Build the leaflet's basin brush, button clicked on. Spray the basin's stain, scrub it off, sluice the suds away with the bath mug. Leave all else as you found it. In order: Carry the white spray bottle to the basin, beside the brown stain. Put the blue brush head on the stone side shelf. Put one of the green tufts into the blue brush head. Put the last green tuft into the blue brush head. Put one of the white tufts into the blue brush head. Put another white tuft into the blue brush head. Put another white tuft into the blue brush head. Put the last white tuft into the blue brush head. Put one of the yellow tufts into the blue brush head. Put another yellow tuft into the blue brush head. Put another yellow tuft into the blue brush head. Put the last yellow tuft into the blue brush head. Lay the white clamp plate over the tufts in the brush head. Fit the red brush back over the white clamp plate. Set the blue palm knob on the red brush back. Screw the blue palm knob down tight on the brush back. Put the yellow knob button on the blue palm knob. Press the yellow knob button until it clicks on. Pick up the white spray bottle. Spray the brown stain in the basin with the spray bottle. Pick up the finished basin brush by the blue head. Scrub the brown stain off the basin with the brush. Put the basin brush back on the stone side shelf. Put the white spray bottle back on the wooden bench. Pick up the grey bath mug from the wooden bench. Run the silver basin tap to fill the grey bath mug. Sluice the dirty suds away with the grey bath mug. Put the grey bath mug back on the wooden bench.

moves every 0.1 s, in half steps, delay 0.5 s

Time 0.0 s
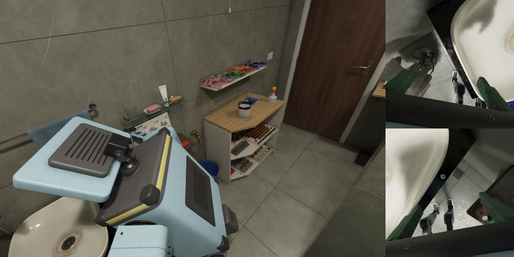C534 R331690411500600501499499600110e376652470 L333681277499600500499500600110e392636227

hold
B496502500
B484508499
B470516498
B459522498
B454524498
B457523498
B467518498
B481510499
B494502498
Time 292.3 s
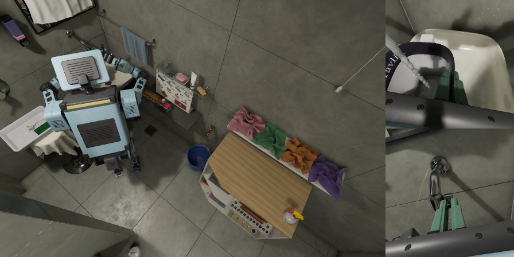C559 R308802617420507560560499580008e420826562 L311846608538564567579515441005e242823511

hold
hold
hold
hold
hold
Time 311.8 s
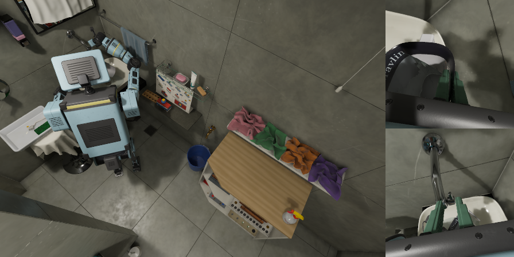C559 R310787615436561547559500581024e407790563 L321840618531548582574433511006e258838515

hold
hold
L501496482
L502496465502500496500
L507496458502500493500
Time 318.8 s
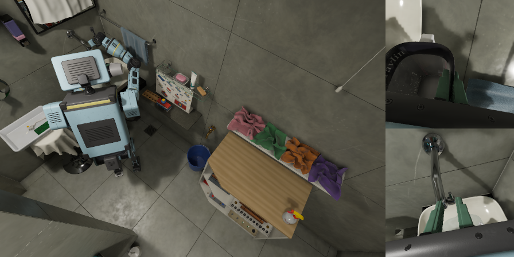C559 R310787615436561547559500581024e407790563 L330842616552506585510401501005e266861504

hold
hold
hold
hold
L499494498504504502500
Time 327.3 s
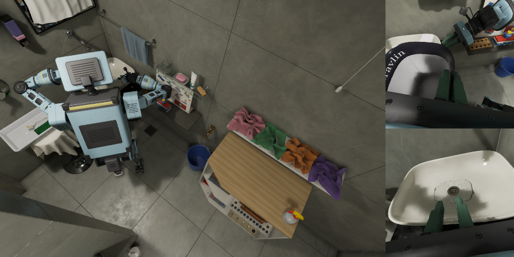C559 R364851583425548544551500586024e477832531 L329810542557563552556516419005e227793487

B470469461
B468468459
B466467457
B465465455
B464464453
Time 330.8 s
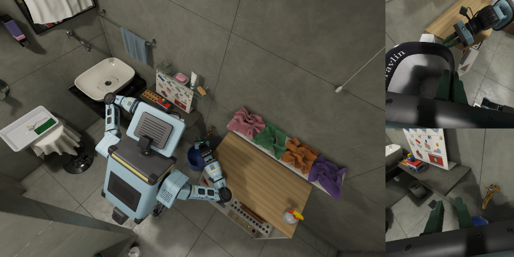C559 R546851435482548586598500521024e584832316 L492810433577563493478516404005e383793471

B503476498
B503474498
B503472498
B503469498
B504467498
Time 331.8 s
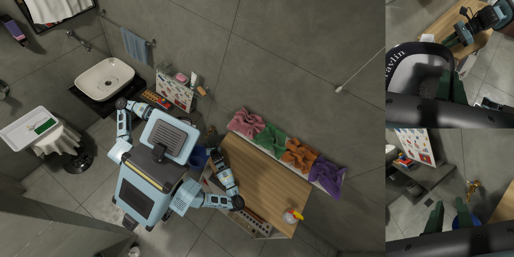C559 R570851422483548586598500519024e606832303 L516810420577563492476516404005e408793460

B505461497
B505460497
B505460497
B504460498
B504460498
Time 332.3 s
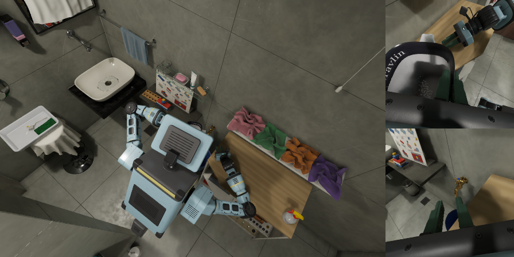C559 R589851411484548586598500518024e624832292 L535810410577563491476516404005e427793451

B504461497
B505462497
B505463498
B504463498
B504464497
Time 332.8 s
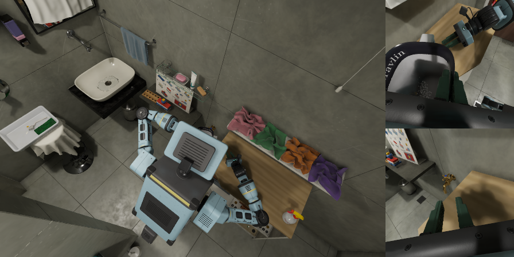C559 R609851400484548586598500518024e643832281 L555810400577563490475516405005e447793442

B504466497
B504468498
B503471498
B503473498
B503475498
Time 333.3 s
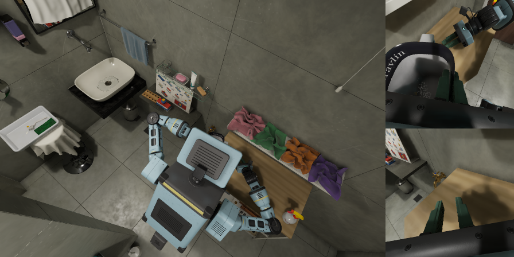C559 R628851389485548586599500517024e660832270 L574810389577563490474516405005e466793433

B503476499
B502479499
B502482499
B502485499
B501488499
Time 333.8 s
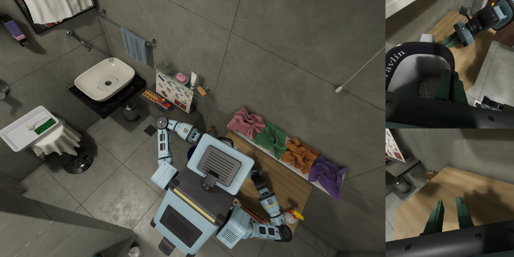C559 R642851381486548587599500516024e674832261 L588810381577563489473516405005e481793425

B501491499
B501493500
hold
hold
hold
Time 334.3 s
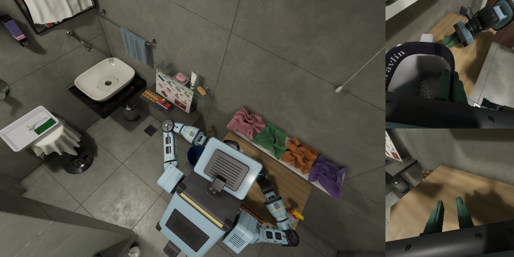C559 R651851376486548587599500515024e682832256 L597810377577563489473516405005e490793421

R520494481486504499500 L518524488
R544490459469508497500 L544550475
R560486447459512497500 L560568467
R565484440452512498500 L565576463
R566480436449512498500 L565578463
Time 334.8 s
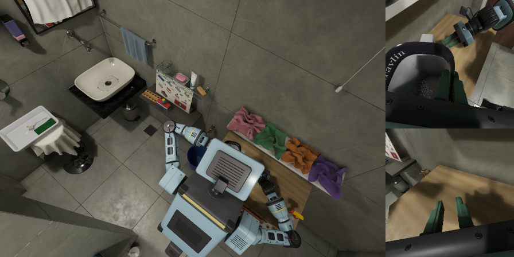C559 R652851375486548587599500515024e683832255 L598810376577563489473516405005e492793420

R564480436451512496500 L565578463e589542492
R557482441456512497500 L567578461e585542488
R546486452465510498500 L567578461
R527490473479506496500 L563576464
L554574469498498501500
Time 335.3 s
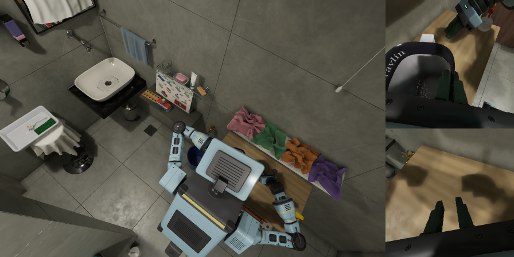C559 R667847361495577564600502505024e686821252 L613827367576563488472516405005e511801421

L535566479
L514556491
L503534497
L500510500
hold
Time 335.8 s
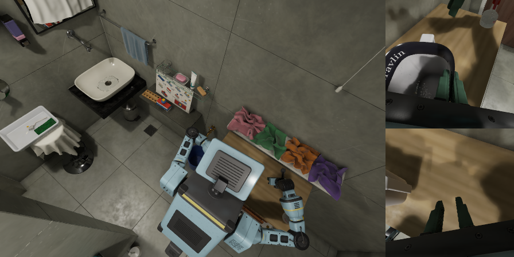C559 R677844350501591542600500498024e687816255 L630848357576564488473515405005e532815416

hold
L500502500
L500506500e498498501
L500510500e498500501
L501510502
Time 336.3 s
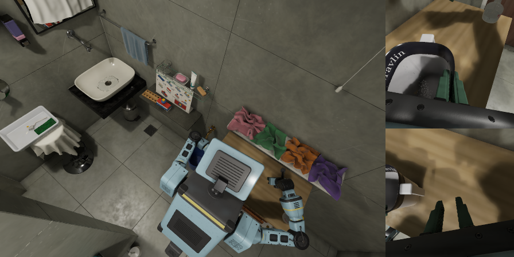C559 R677844351501591542600499498024e687816255 L632856356576564489473515405005e534821415

L500500500
hold
hold
hold
hold
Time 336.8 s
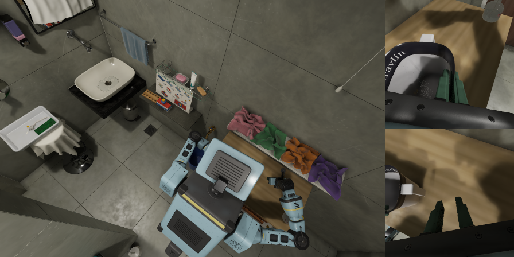C559 R677844351501591542600499498024e687816255 L632857356576564489473516405005e534821415

hold
L500500500500500500533
hold
hold
L501500502
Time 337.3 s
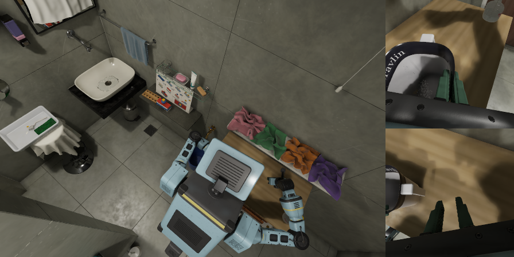C559 R677844351501591542600499498024e687816255 L632857356576564489473515405005e534821415

hold
hold
hold
L484486503
L461468506
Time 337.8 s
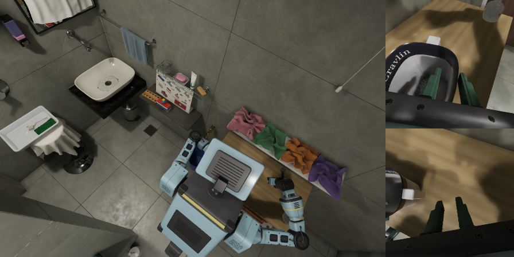C559 R677844351501591542600499498024e687816255 L632857356576564489473515405038e534821415

L441450509
L431438510
L432428509e444446520
L442420508e447434514
L454424507
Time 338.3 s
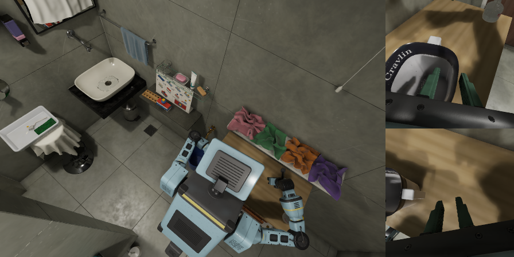C559 R677844351501591542600500498024e687816255 L629854357576564489473515405038e531819416

L461430506
L474454503
hold
hold
L501500502
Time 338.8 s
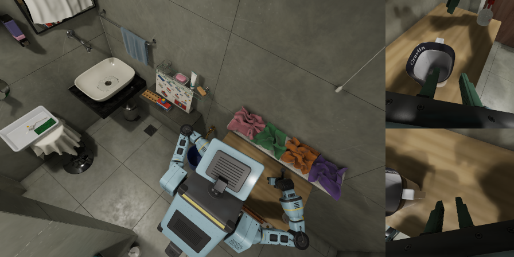C559 R677844351501590543600499498024e687815255 L612834359576563489473515405038e517805421

hold
hold
hold
hold
hold
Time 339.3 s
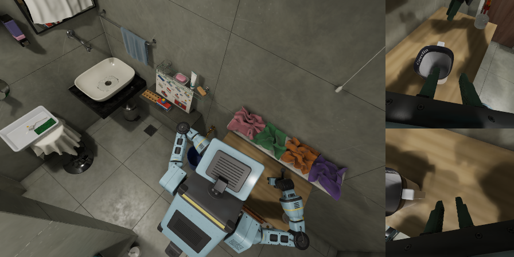C559 R677844351501591542600500498024e687816255 L609829360576564489473515405038e513801421

hold
hold
hold
hold
hold
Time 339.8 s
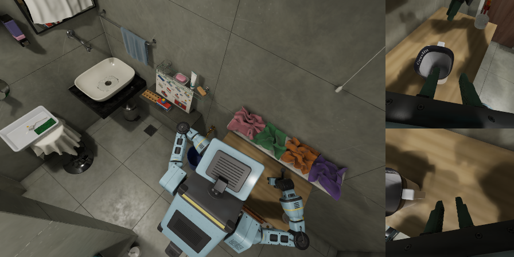C559 R677844351501591542600499498024e687816255 L609828360576564489473515405038e513801421

hold
hold
hold
hold
hold
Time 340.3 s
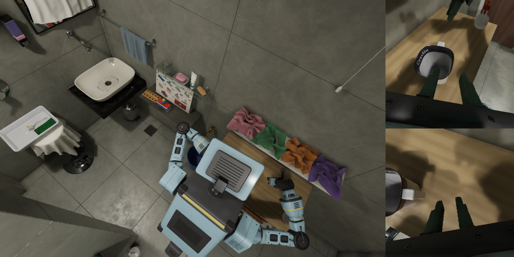C559 R677844351501591542600499498024e687816255 L609828360576564489473515405038e513801421

hold
hold
hold
hold
hold
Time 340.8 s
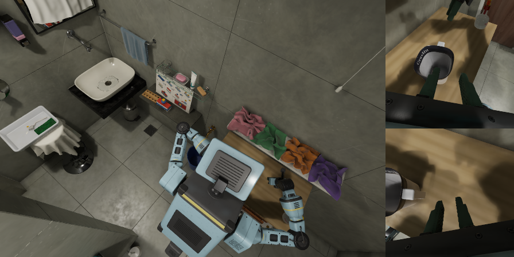C559 R677844351501591542600499498024e687816255 L609828360576564489473515405038e513801421

done
